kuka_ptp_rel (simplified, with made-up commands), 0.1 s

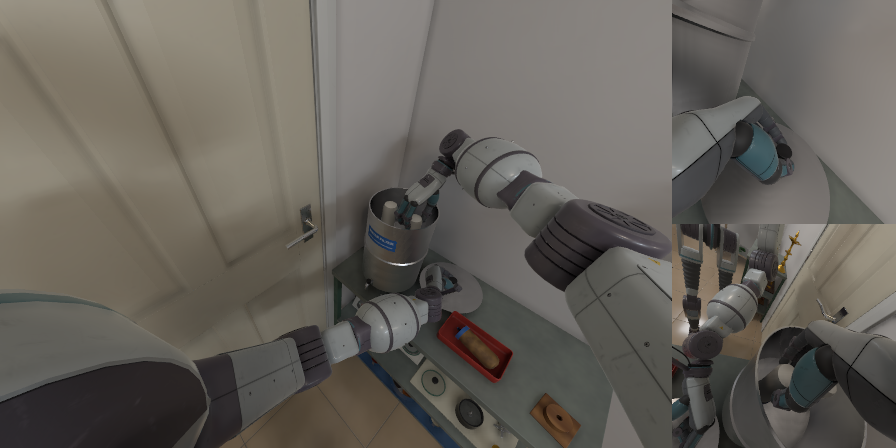R joints 85 3 -82 33 112 -96 -108, 773 48 316, 1 -1 -100, -74 68 -1, 45, tips 21 24 154, 30 91 155, 6 89 155. L joints 36 1 -48 56 -39 -29 139, 809 -150 42, 52 -67 -54, -79 -61 0, 11, tips 21 -36 153, 23 -80 154, 9 -56 78. Torso joints 570. Base. Camera 100 35 857, 68 30 -67, 41 -91 0

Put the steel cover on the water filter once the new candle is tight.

R: PTP_REL {A1 -0.41, A2 2.17, A3 0.35, A4 3.77, A5 0.24, A6 3.21, A7 5.28}
R: GRIP(27.2)
R: SET_thumb({thumb_x 1.3, thumb_y 11.2, thumb_z -3.6})
R: SET_index({index_x -0.5, index_y -7.3, index_z -2.1})
R: SET_middle({middle_x 0.0, middle_y -3.5, middle_z -1.0})
L: PTP_REL {A1 0.04, A2 0.00, A3 -0.01, A4 0.07, A5 0.02, A6 -0.06, A7 -0.05}
L: GRIP(0.0)
